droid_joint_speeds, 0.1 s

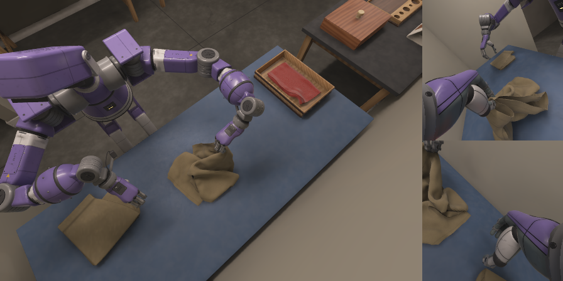R joints 103 52 -75 128 55 -79 60, 475 -110 204, 0 0 -100, 96 27 1, 50, tips 15 15 124, 21 79 125, 4 80 125, -13 80 122. L joints 106 57 -73 67 127 -86 -80, 537 285 225, 4 -17 -98, -1 99 -17, 0, tips 13 -47 120, 18 -60 125, 4 -60 125, -13 -56 122. Torso joints 432. Base. Camera 778 65 1059, -32 22 -92, 62 78 -3

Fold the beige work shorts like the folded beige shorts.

[0.00, 0.00, 0.00, 0.01, 0.00, -0.01, 0.01, 0.48, 0.000, 0.000, 0.000, 0.000, 0.000, 0.000, 0.000, 0.000, 0.000, 0.000, 0.000, 0.000, 0.16, 0.10, 0.18, 0.13, 0.10, -0.09, 0.36, 1.00, 0.000, 0.000, 0.000, 0.000, 0.000, 0.000, 0.000, 0.000, 0.000, 0.000, 0.000, 0.000, 0.000, 0.000, 0.000, 0.00]
